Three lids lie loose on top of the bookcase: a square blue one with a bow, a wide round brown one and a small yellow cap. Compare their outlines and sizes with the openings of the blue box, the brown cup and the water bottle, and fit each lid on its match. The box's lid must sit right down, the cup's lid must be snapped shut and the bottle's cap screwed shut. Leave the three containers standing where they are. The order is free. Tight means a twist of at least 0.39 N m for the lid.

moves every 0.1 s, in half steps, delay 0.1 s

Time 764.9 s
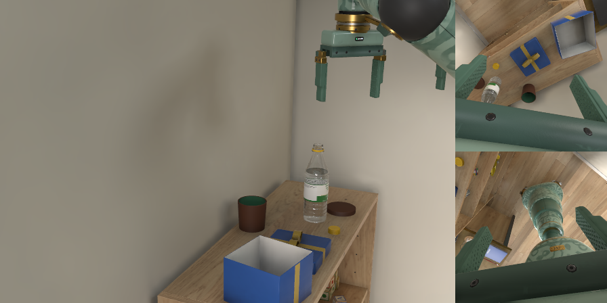C516 R638557578501600499594500533110e709512575 L559554521500600500406500466110e563506449

hold
L498500499
L490504499502502501500
L475512500504504499500
L457524499506508500500
R501498498 L442536499508510500500
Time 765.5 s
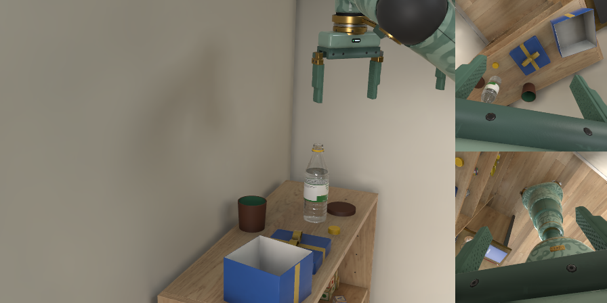C516 R638557578501600499594500533110e709512575 L555555521501600502405502468110e560511448

L432550501510512501500
L425568503508514500500
L424586507508518502500e459612506
L431602513506522502500e463624515
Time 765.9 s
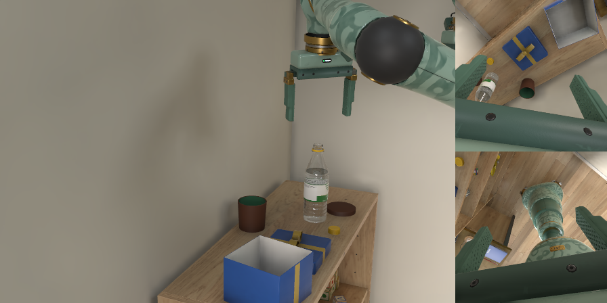C516 R638557578501600499594500533110e709512575 L539570522502600509402504479110e552530448

L440618524504526501500e470626529
L455628532499528502500e479626542
L472632542497530503500e488624553
L492630554495534505500e500622564
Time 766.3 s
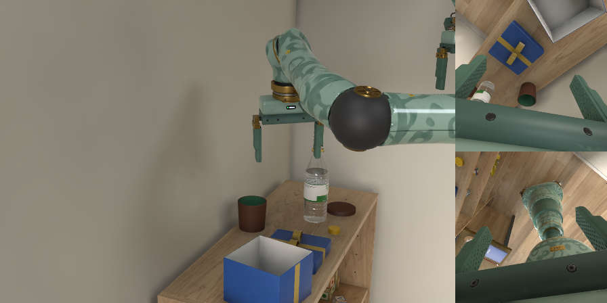C516 R638557578501600499594500533110e709512575 L529592527504599510400505497110e548556456

L509624560495536505500e509610570
L521612563494536507500
L531598562494536507500
L536578559494534507500
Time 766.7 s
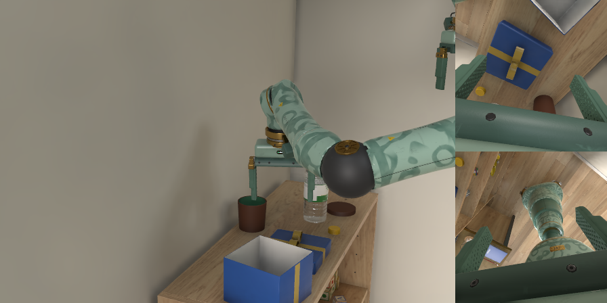C516 R638557578501600499594500533110e709512575 L532617540503600504403502522110e551577470

L536560553495528505500
L531544541497522505500
L522528528497516505500
L513514514
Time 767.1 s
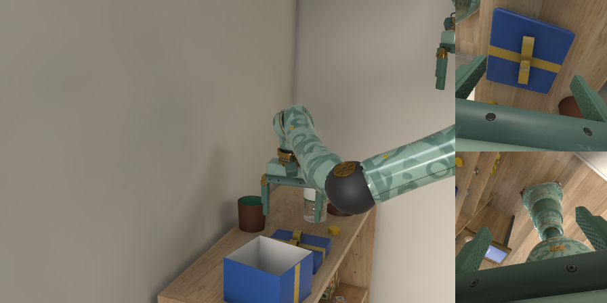C516 R638557578501600499594500533110e709512575 L538629550501600500409501541110e555585480

L505504505
hold
hold
hold
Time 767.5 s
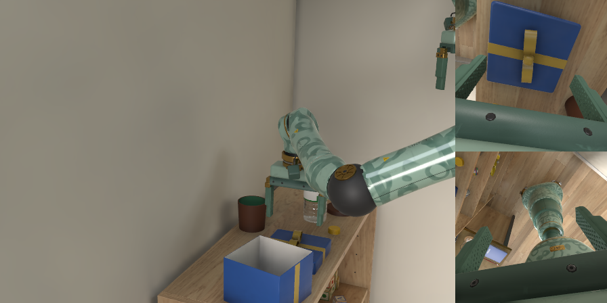C516 R638557578501600499594500533110e709512575 L539631551500600500409500542110e555586481

L501498498500502500500
L501498498500502500484
L502508501
L504518501500500500463
L506532502
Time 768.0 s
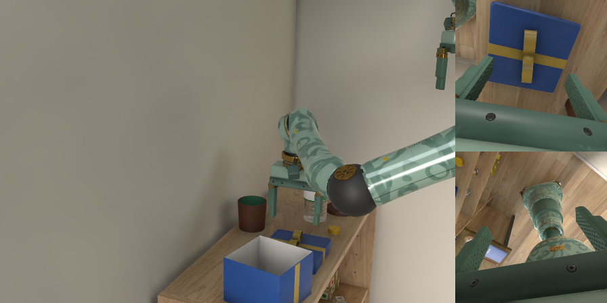C516 R638557578501600499594500533110e709512575 L539632551500600500410500543080e556586481

L505542503502500501485
L503548503
L502546501500500500500e517528505
L502538501
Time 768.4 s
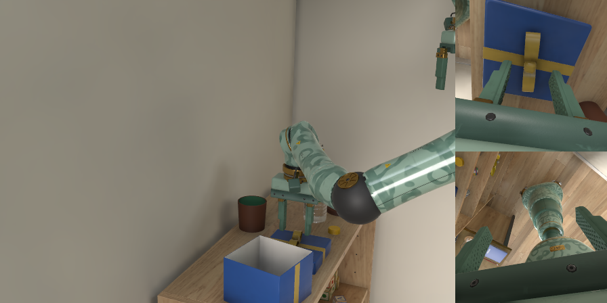C516 R638557578501600499594500533110e709512575 L540641552500600500410500543050e558591482

L502528501
L500514500
L502508499
hold
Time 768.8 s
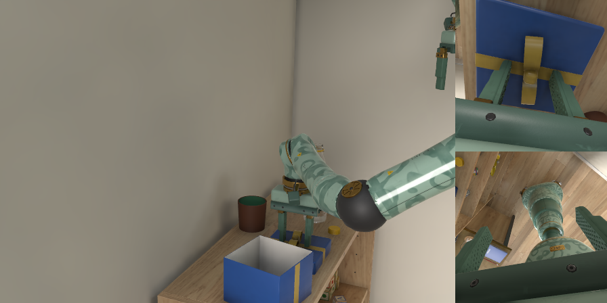C516 R638557578501600499594500533110e709512575 L540646552500600500410500543050e560594482

hold
L500498500500500500460
L500498500500500500460
L500500500500500500460
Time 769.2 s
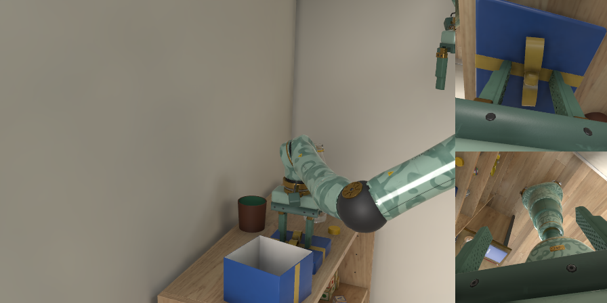C516 R638557578501600499594500533110e709512575 L540646552500600500410500543017e560594482

L501500498500500500491
L501500498500500500491
L500500500500500500491
hold
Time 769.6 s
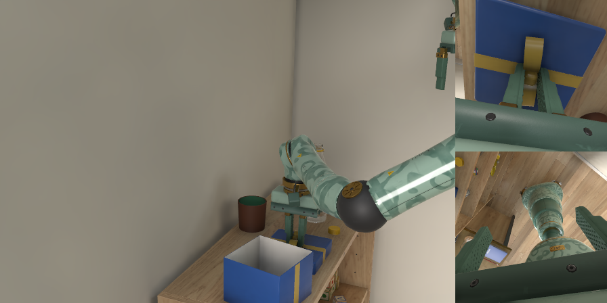C516 R638557578501600499594500533110e709512575 L540646552501600500410501543017e560594482

hold
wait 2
L501484498
L503466497
L513436489
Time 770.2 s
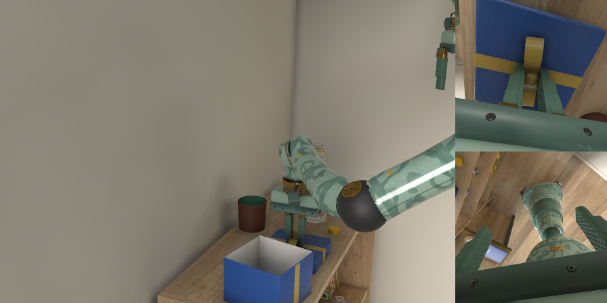C516 R638557578501600499594500533110e709512575 L541643551500600500410500543017e559592481

L524414477500504500500
L531402459500506500500
L532402442501506498500
L526414422499508498500
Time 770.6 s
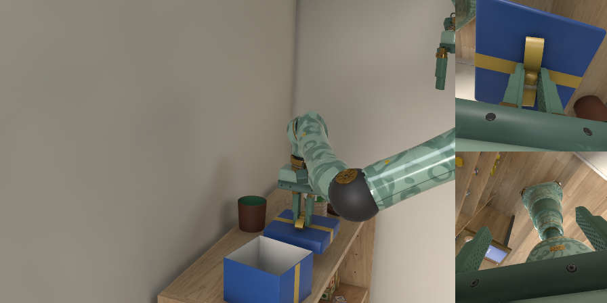C516 R638557578501600499594500533110e709512575 L545627546499600501411499545017e552581472

L521428410499508498500e477414412
L512450414499506498500e486404412
L506468427497506497500e489370429
L503478439497506497500
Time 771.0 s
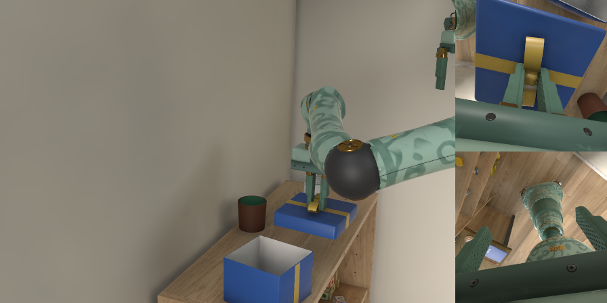C516 R638557578501600499594500533110e709512575 L549614528500600501413499549017e548559454

L499482434501506498500e520300462
L488486410501508498500
L473494390502506499500
L460506384500508500500
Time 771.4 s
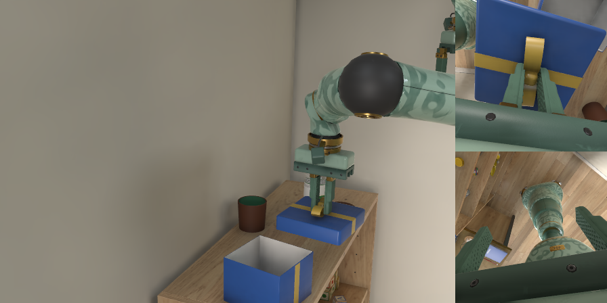C516 R638557578501600499594500533110e709512575 L547611513501600500416501554017e555525444

L452518399500508500500
L450522429498508499500
L461520461
L479510484
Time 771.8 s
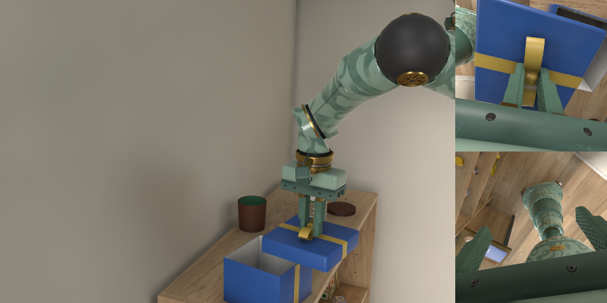C516 R638557577501600499594500533110e709512574 L538615494501600500419501558017e560521438

hold
hold
hold
hold
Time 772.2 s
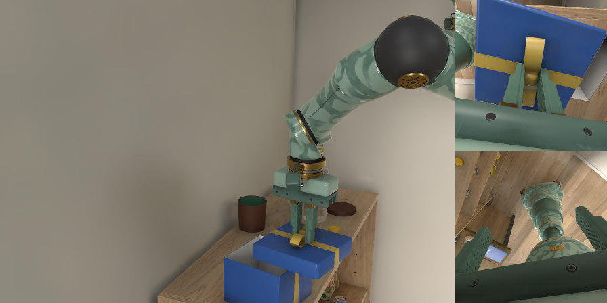C516 R638557578501600499594500533110e709512574 L536616493501600500419501558017e560521438

L486500515501500504500
L472500530500500508500
L455502546499500512500
L445504554498500516500
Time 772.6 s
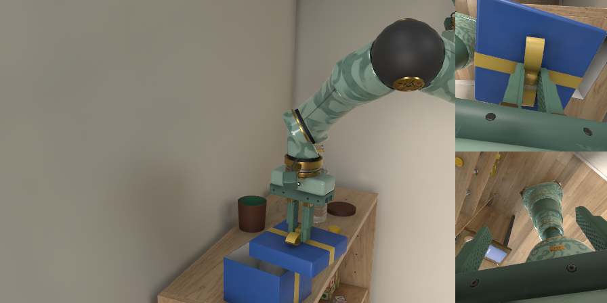C516 R638557578501600499594500533110e709512574 L532616497497600499419498558017e557525441

L453512546498500514500
L471520532499500510500
L487520517500500506500
L497516505
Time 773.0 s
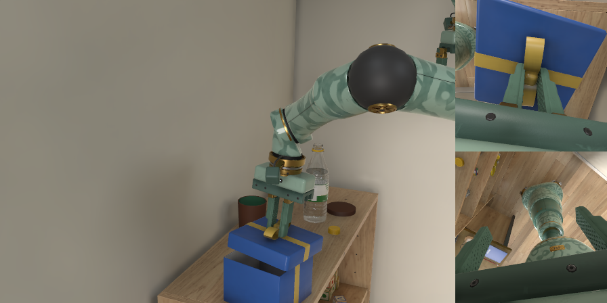C516 R638557578501600499594500533110e709512575 L523620506489599498419492559017e552533446

L492508498499500502500
L486504496
L486506498502500494500
L492512498503500488500
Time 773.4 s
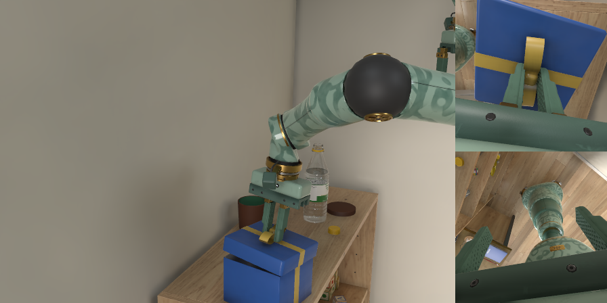C516 R638557578501600499594500533110e709512574 L522621506489599498419492559017e552535446

L496516499502500486500
L498514499501500488500
L500512500503500490500
L502508501502500494500
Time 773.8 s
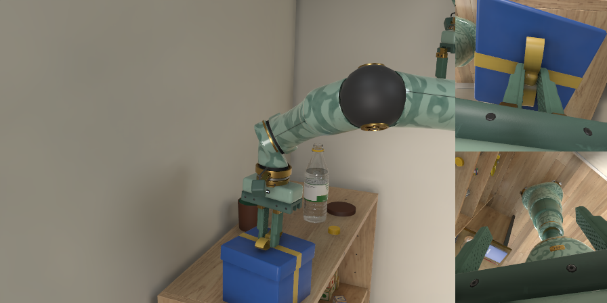C516 R638557578501600499594500533110e709512575 L521625506499600500419499558017e551539447

L504504499501500496500
L502502499
hold
hold
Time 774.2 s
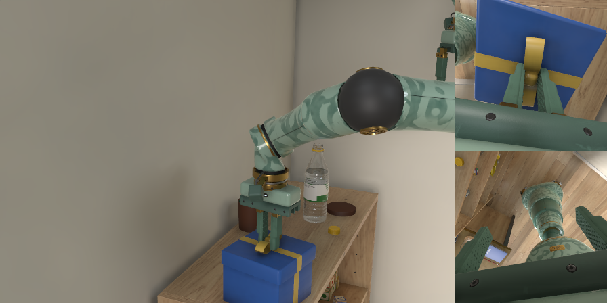C516 R638557578501600499594500533110e709512575 L521626506501600500419501558017e551539447

L502502501
L502508501
L500514500
L501516498
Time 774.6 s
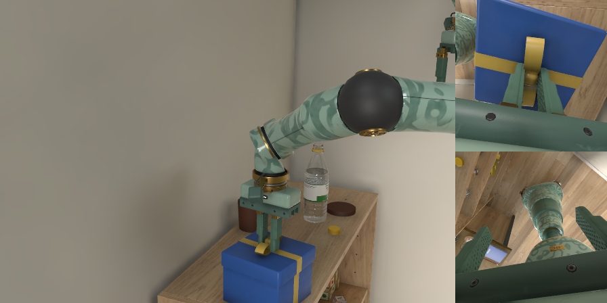C516 R638557578501600499594500533110e709512575 L521628506501600500419501558017e550540447

L501512498
L500508500
L500506500
R500500500
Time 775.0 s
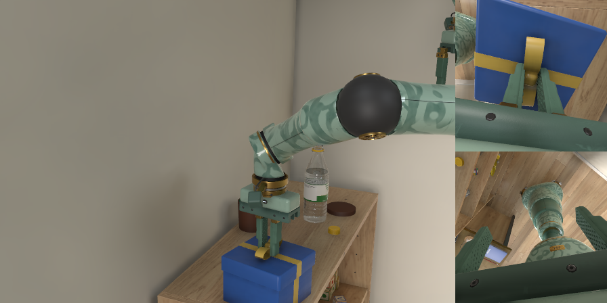C516 R638557578501600499594500533110e709512575 L521629506501600500419501558017e550542448

hold
hold
L500502500
L500502500500500500528
L500502500
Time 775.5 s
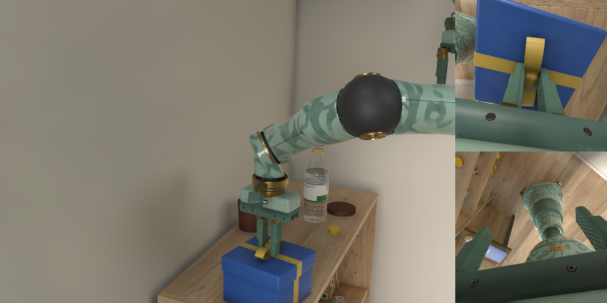C516 R638557578501600499594500533110e709512575 L521629506501600500419501558017e550541448

hold
hold
hold
hold
hold
